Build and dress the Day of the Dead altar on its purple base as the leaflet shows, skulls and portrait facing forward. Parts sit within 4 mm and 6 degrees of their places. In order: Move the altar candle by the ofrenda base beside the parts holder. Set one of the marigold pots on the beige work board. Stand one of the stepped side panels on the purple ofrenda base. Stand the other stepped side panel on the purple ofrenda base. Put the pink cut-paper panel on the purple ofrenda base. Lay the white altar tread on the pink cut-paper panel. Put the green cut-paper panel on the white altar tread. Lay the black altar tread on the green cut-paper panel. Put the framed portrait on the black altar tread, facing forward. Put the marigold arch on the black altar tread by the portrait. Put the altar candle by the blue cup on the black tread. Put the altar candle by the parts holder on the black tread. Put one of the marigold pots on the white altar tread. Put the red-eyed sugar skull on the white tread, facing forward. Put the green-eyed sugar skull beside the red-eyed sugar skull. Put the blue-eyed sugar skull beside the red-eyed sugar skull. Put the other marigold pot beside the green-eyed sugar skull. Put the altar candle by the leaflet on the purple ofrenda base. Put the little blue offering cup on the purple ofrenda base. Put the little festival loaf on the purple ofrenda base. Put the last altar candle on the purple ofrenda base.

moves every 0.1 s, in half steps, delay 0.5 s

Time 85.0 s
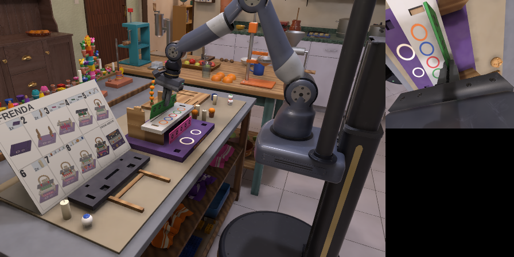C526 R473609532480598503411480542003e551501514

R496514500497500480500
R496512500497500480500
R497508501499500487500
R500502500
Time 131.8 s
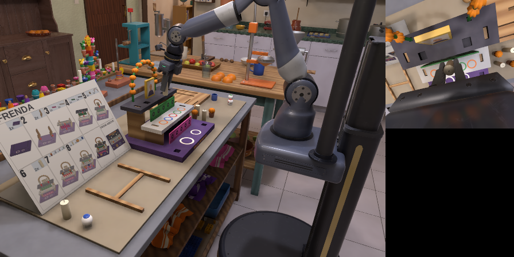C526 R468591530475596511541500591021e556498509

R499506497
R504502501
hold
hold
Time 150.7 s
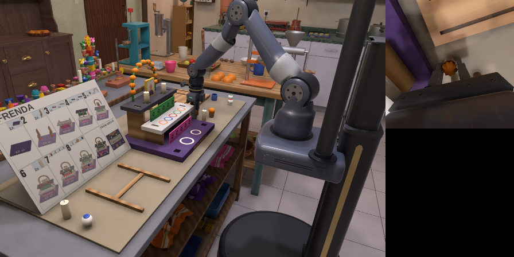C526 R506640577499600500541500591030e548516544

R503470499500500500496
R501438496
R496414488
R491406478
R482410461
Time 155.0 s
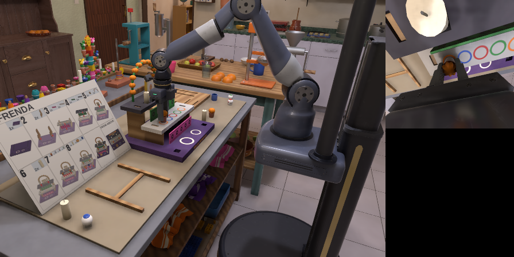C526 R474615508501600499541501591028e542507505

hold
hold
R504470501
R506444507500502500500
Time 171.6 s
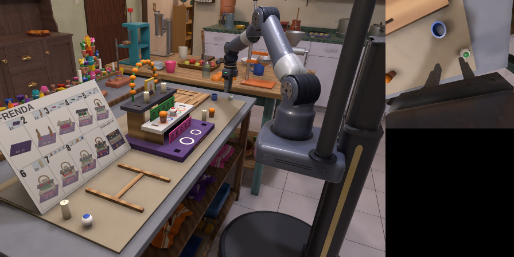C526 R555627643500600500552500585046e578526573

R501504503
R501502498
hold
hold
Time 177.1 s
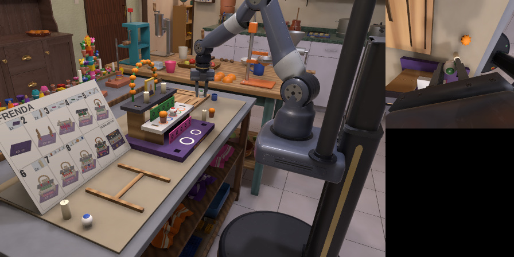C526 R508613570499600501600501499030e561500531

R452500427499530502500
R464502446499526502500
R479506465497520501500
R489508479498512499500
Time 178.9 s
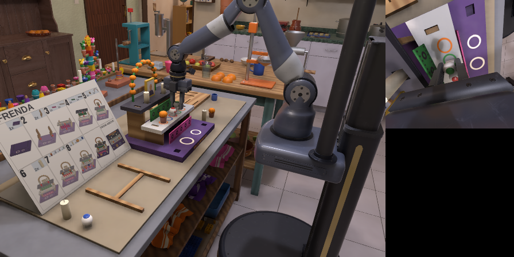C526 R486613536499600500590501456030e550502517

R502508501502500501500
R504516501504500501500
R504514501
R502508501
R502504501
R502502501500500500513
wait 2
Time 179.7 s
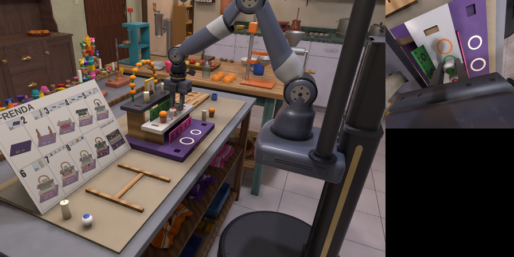C526 R486616536498600501590502456030e549503517

hold
hold
hold
R502474501
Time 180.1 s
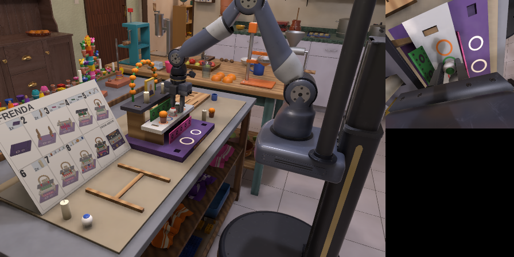C526 R486617536498600501590502456033e549503517

R501450498500498500500
R500452494499492502500
R498470489500486500500
R497478484500476500500
R494476476500468500500
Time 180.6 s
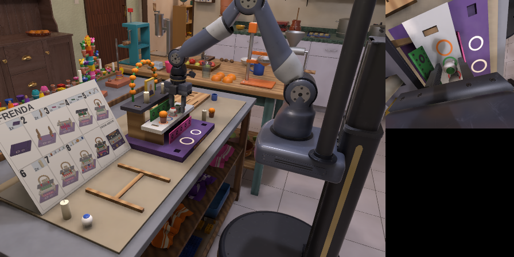C526 R486616536498600501590502456043e550502517

R493478472500464500500
R493480468500462500500
R492484465500462500500
R490486462500464500500
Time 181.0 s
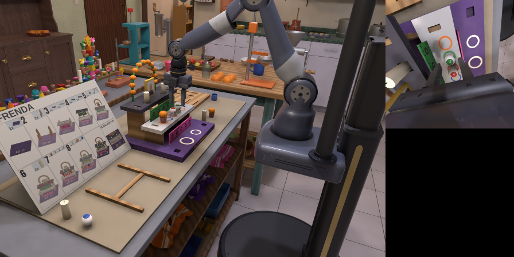C526 R486608534498600501593502464043e553500515

R489488460498464499500
R490492458498464499500
R491496456500464500500
R489496455500464500500
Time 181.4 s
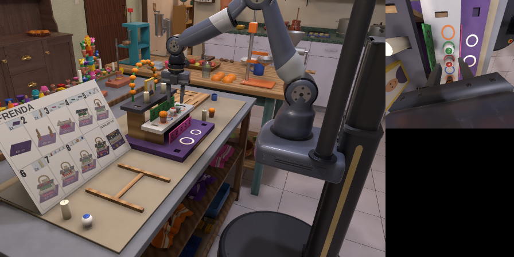C526 R484603528497600501600503490043e554499511

R489500453500462500500
R489504453500462500500
R487506453500464500500
R488508451498464499500
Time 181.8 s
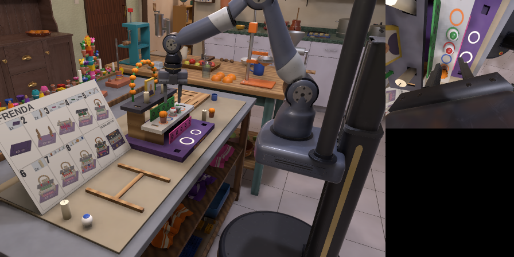C526 R481601517498600500598502521043e554499508

R488512451498464499500
R487514453500464500503
R487518453500464500500
R488520451500464500500
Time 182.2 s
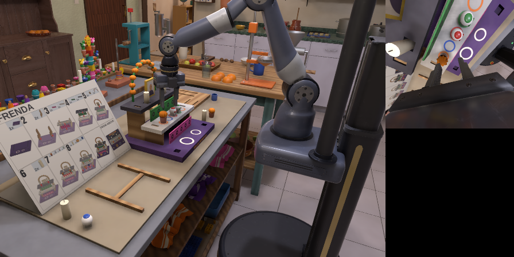C526 R478602508498600500589502545043e551500504

R489520453500464500500
R489522455500464500500
R489524455499464502500
R489526455499462502500
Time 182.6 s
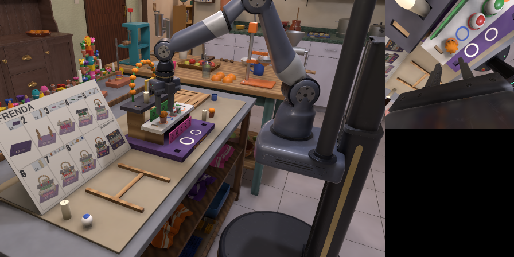C526 R475605496499600500571501571046e548502499

R490528458500464500500
R489530460500464500500
R490528462498464499500
R492528463498464499500
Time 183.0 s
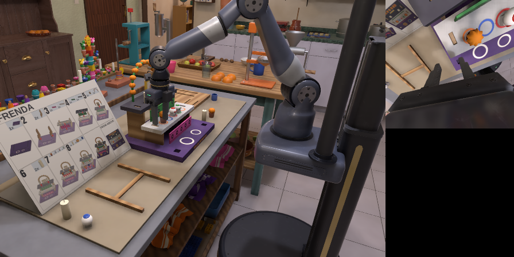C526 R472610486499600500552501586046e543506494

R493530466500464500500
R492530469500464500500
R493526472499464502500
R496524477499466502500
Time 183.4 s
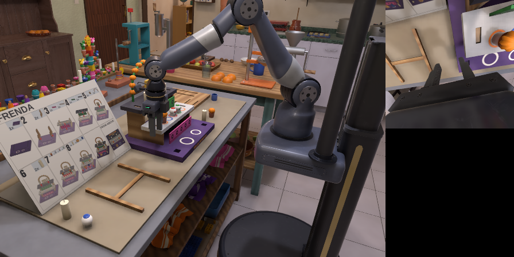C526 R470617477499600500525501597046e538511490

R497522484500476500500
R498518489500484500500
R500510496
R502502501
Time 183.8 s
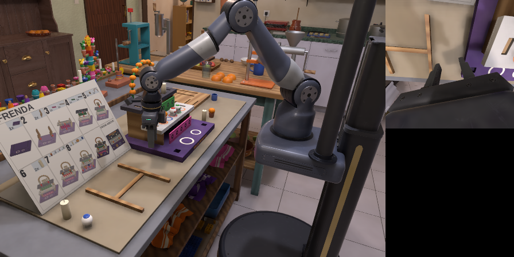C526 R468624469500600500498500600046e534516485

hold
hold
hold
B500506500
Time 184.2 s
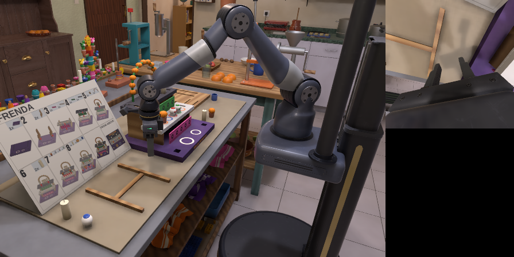C526 R467628466499600500481500598046e532519483

B500516500
B500528500
B500539500
B500548500
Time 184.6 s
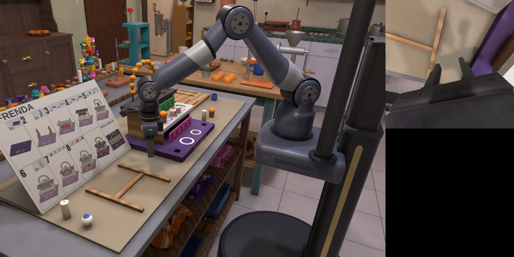C526 R467628466499600499481500598046e532519484

B500554499
B500561499
B500564500
B500564500
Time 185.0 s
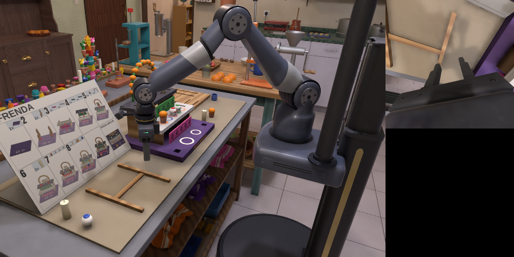C526 R462628456499600499481501598046e528519473

B500563500
B500561500
B500555500
B500547499
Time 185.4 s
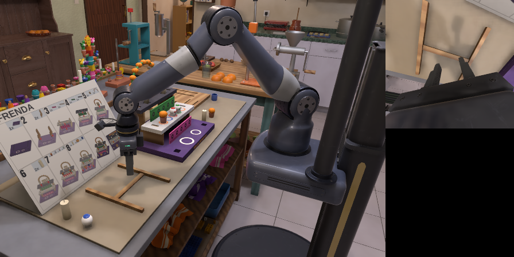C526 R451628432499600499481500598046e517519449

B500539499
B500528500
B500517500
B500507500
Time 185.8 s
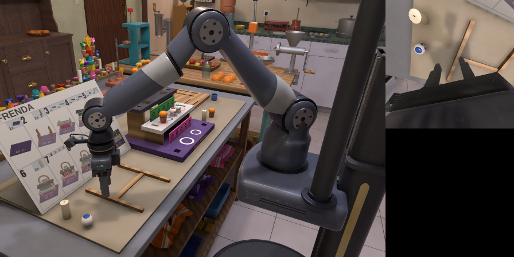C526 R439628405499600500481500598046e506519426

hold
hold
hold
R501502498
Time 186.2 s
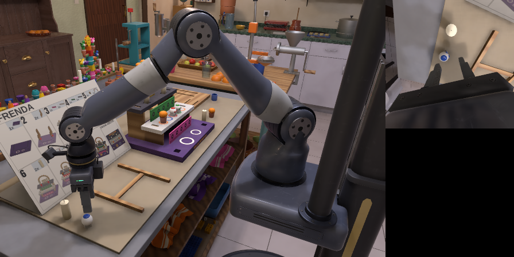C526 R435628396499600500481500598046e501519414

R499522491500502500500
R497544484500506500500
R499556487
R500556494500500500496
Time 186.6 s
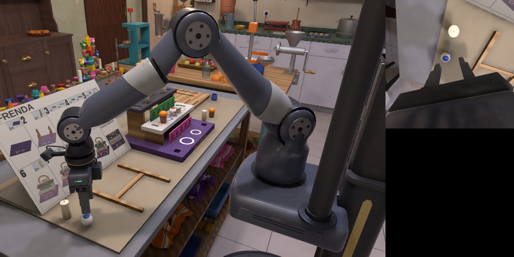C526 R435628396499600499481500598046e501519413

R503536499
R502514501499500502496
R502502501
hold
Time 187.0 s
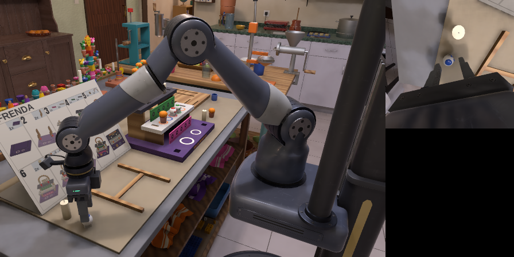C526 R434637393500600500484500599046e497524411

hold
R502498501500500500496
hold
R502500501500500500496
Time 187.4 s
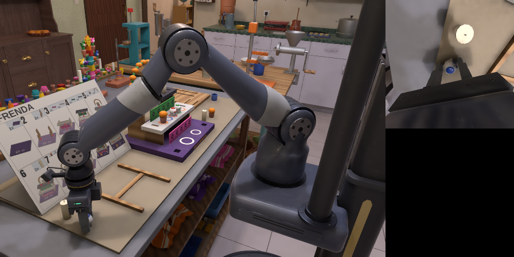C526 R434642393499600500484500599039e495527410

hold
R501498503500500500496
hold
R502498501500500500496
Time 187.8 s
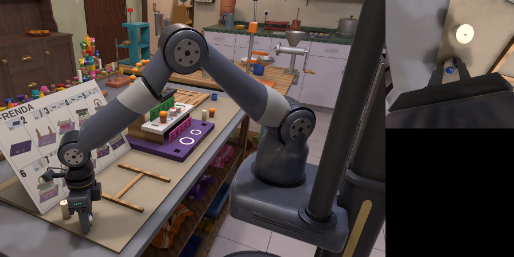C526 R434642393499600500484500599035e495527410

hold
R502498501500500500496
R504498501500500500505
hold
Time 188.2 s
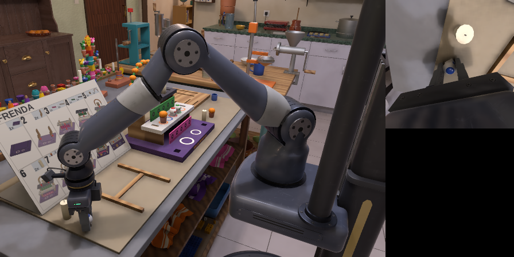C526 R434642393500600500484500599029e495527410

R502498501
hold
R503492503500502500500
R505482510499504502500
R506474517499510502500
R509472522500520500500
R514472531501530498500
R516468542500534500500
R520464550500538500500
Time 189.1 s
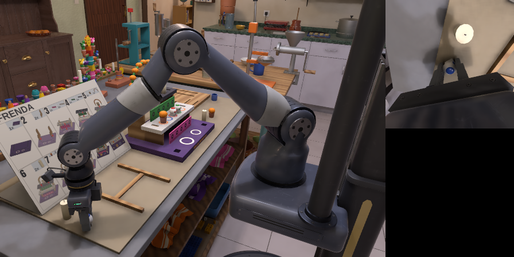C526 R434641393500600500485500599029e496526411

R521462554500538500500
R523460560500536500500
R525456565500536500500
R525456565500538500500
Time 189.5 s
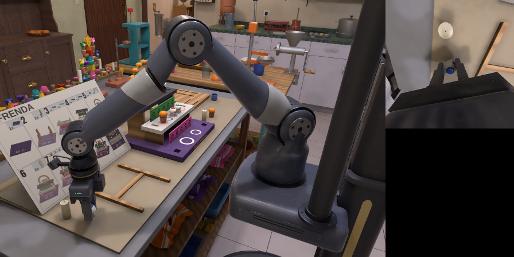C526 R436636399499600500502500600029e499520415

R526456567500536500500
R528454570503536499500
R527452572503536499500
R528454574500536500500
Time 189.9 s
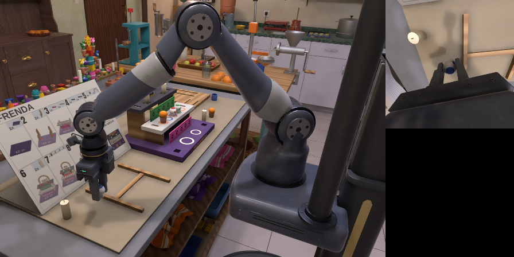C526 R441627412499600499530501595029e505512423

R529452579500538500500
R531450579500538500500
R531452577500536500500
R532450582500536500500
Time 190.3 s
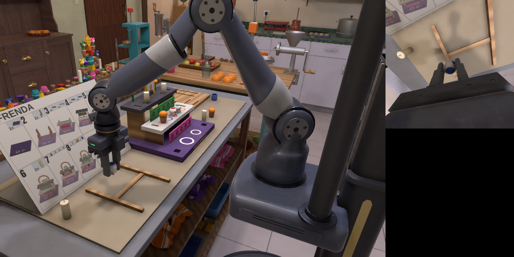C526 R446618427499600500556500583029e513505430

R531448584500538500500
R530452581503536499500
R530454581503536499500
R530456581500538500500
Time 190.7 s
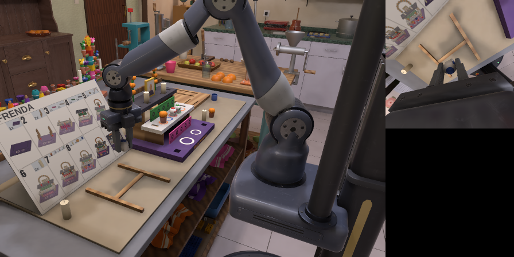C526 R453606446499600500579501561029e522499437

R531460579500538500500
R529466577500536500500
R529468577500536500500
R527474572501536498500
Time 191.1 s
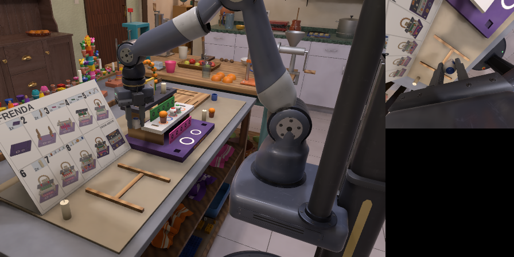C526 R458597462499600500592501540029e530495443

R526480569503536499500
R526488569502536501500
R526492569500536500500
R525500565500536500500
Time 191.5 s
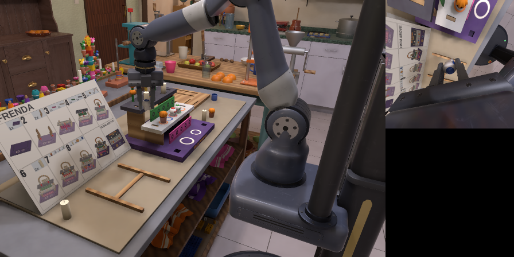C526 R464588479499600500599501512029e535494448

R524510562500538500500
R522520557502538501500
R519532552503536499500
R520548546500536500500
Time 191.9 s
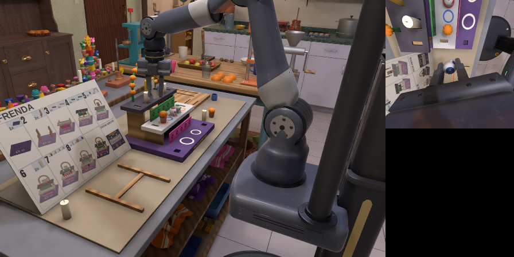C526 R470585495499600500599501484029e536495453

R515564540500536500500
R512576532500530500500
R510580521502518501500
R507570511502508501500
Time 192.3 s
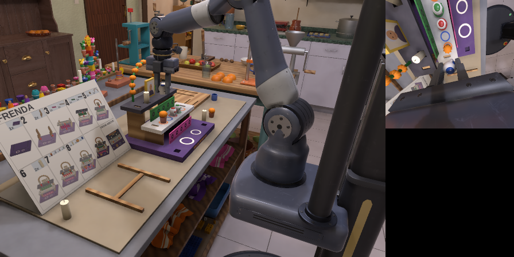C526 R475589510500600501589501454029e535497460

R503552503
R502532501
R503514499
R503504499
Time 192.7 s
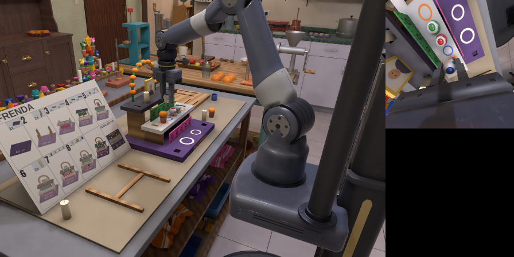C526 R478605517500600500577500436029e530503467

hold
hold
hold
R500498500
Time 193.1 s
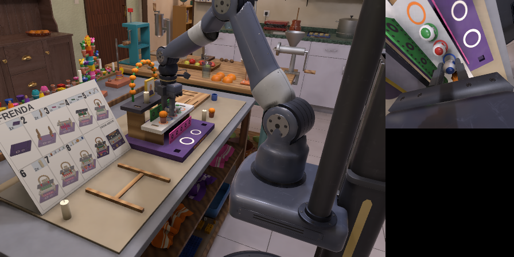C526 R478613518500600501576501435029e528505470

hold
hold
hold
hold
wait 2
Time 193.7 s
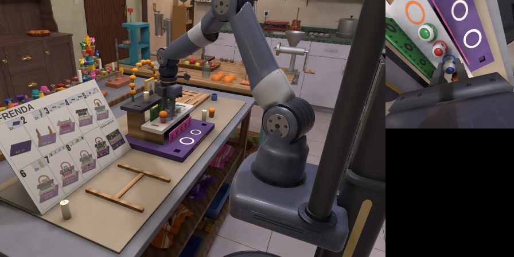C526 R478613518500600501576501435029e528505470

hold
R502508501
R502516501501500498500
R500516500
R500510500
hold
R503500499500500500514
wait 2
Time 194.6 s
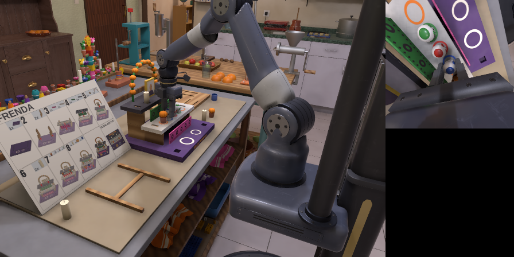C526 R478616518501600501576500435029e527507471

hold
hold
hold
R502476501
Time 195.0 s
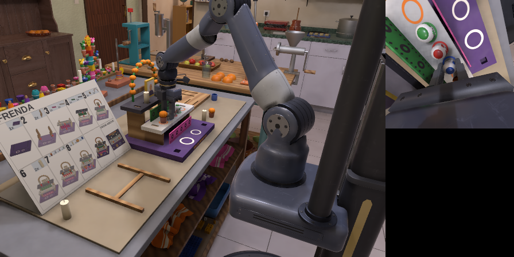C526 R478617518501600501576500435033e526507471

R505452504
R515446516500502500500
R527452536500506500500
R545466557500508500500
